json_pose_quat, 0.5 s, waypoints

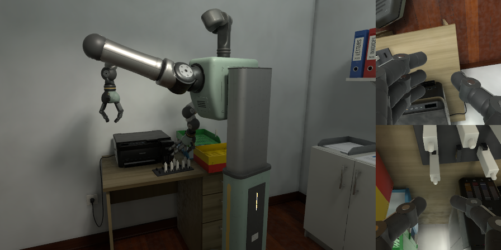R 450 -49 110, 50 -8 -86, 17 99 1, 28, tips 0 -24 145, 23 102 129, 0 22 146, -23 103 129. L 443 423 376, -1 0 -100, 50 87 0, 29, tips 0 25 145, 23 -22 147, 0 -22 147, -23 -23 147. Base. Camera -792 818 582, 80 -57 -19, -58 -81 -1
{"right": {"position": [0.450, -0.049, 0.110], "rotation": [0.260, 0.083, 0.962, -0.018], "gripper": 0.028, "thumb": [0.000, -0.024, 0.145], "index": [0.023, 0.102, 0.129], "middle": [0.000, 0.022, 0.146], "ring": [-0.023, 0.103, 0.129]}, "left": {"position": [0.443, 0.423, 0.376], "rotation": [0.004, -0.260, -0.966, 0.001], "gripper": 0.029, "thumb": [0.000, 0.025, 0.145], "index": [0.023, -0.022, 0.147], "middle": [0.000, -0.022, 0.147], "ring": [-0.023, -0.023, 0.147]}, "base": [0.000, 0.000, 0.000]}

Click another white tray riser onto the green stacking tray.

{"right": {"position": [0.453, -0.052, 0.061], "rotation": [0.261, 0.075, 0.962, -0.017], "gripper": 0.027, "index": [0.023, 0.102, 0.130]}, "left": {"position": [0.443, 0.424, 0.375], "rotation": [0.005, -0.260, -0.966, 0.001], "thumb": [0.000, 0.024, 0.145], "ring": [-0.023, -0.024, 0.147]}}
